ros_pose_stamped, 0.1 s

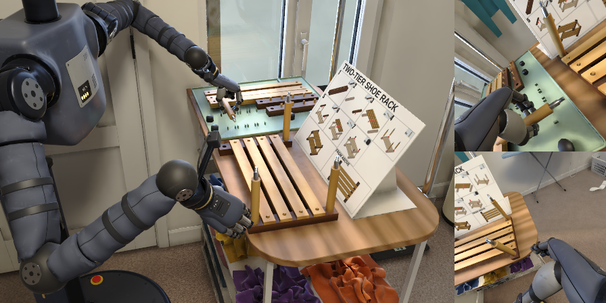R 481 -202 164, -19 73 -65, 89 -15 -43, 96, tips 15 -12 123, 21 106 124, 4 106 125, -13 107 122, -28 104 102. L 420 425 64, 1 0 -100, -93 -36 -1, 16, tips 15 -31 124, 23 -62 125, 6 -62 125, -10 -40 59, -21 -40 53. Base. Camera 587 -968 806, -10 83 -55, 99 12 -1
right_pose: {position: {x: 0.4814, y: -0.2025, z: 0.1640}, orientation: {x: -0.745, y: -0.521, z: -0.144, w: 0.391}}
right_gripper: {position: 0.0960}
right_thumb: {thumb_x: 0.0150, thumb_y: -0.0121, thumb_z: 0.1231}
right_index: {index_x: 0.0211, index_y: 0.1057, index_z: 0.1242}
right_middle: {middle_x: 0.0040, middle_y: 0.1063, middle_z: 0.1253}
right_ring: {ring_x: -0.0125, ring_y: 0.1067, ring_z: 0.1216}
right_little: {little_x: -0.0281, little_y: 0.1044, little_z: 0.1022}
left_pose: {position: {x: 0.4202, y: 0.4245, z: 0.0644}, orientation: {x: -0.826, y: 0.564, z: -0.004, w: 0.001}}
left_gripper: {position: 0.0164}
left_thumb: {thumb_x: 0.0149, thumb_y: -0.0308, thumb_z: 0.1238}
left_index: {index_x: 0.0234, index_y: -0.0620, index_z: 0.1253}
left_middle: {middle_x: 0.0058, middle_y: -0.0624, middle_z: 0.1249}
left_ring: {ring_x: -0.0097, ring_y: -0.0399, ring_z: 0.0588}
left_little: {little_x: -0.0213, little_y: -0.0401, little_z: 0.0533}
base: {forward: 0.0000, left: 0.0000, turn_left: 0.000}

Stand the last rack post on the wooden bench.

right_pose: {position: {x: 0.4810, y: -0.2024, z: 0.1640}, orientation: {x: -0.745, y: -0.521, z: -0.144, w: 0.391}}
right_thumb: {thumb_x: 0.0149, thumb_y: -0.0120, thumb_z: 0.1231}
left_pose: {position: {x: 0.4196, y: 0.4250, z: 0.0698}, orientation: {x: -0.826, y: 0.563, z: -0.003, w: 0.000}}
left_gripper: {position: 0.0017}
left_thumb: {thumb_x: 0.0172, thumb_y: -0.0495, thumb_z: 0.1172}
left_index: {index_x: 0.0219, index_y: -0.0514, index_z: 0.1217}
left_middle: {middle_x: 0.0055, middle_y: -0.0534, middle_z: 0.1211}
left_ring: {ring_x: -0.0098, ring_y: -0.0408, ring_z: 0.0574}
left_little: {little_x: -0.0213, little_y: -0.0410, little_z: 0.0513}
base: {forward: 0.0001, left: 0.0000, turn_left: 0.000}
